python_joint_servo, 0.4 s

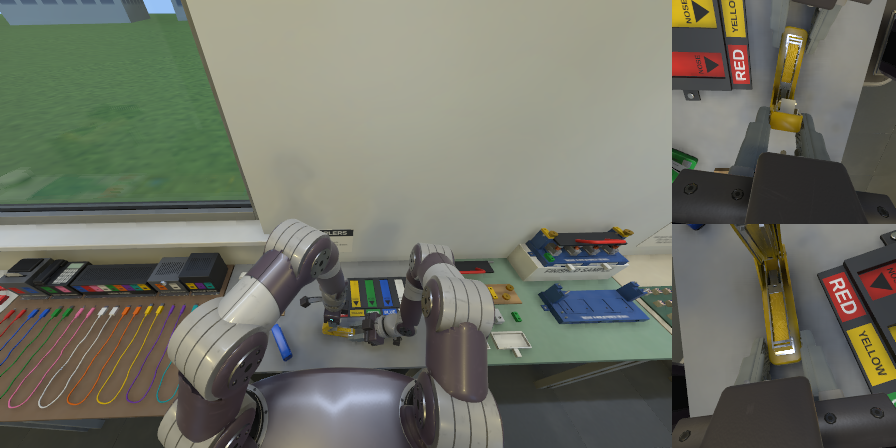R joints 11 58 47 90 -77 -48 -21, 330 -74 19, 13 72 -69, 99 -17 1, 33. L joints -35 30 39 97 -3 14 -62, 342 -4 119, 0 1 -100, -99 16 0, 28. Torso joints 791. Base. Camera 24 -3 890, 71 -2 -70, -3 -100 0
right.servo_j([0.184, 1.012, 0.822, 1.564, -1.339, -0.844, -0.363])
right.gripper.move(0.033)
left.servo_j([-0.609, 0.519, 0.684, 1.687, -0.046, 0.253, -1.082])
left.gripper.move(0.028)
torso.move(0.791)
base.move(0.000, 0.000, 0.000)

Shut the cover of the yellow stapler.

right.servo_j([0.185, 1.013, 0.822, 1.562, -1.340, -0.843, -0.368])
right.gripper.move(0.000)
left.servo_j([-0.716, 0.677, 0.674, 1.548, 0.010, 0.234, -1.028])
left.gripper.move(0.026)
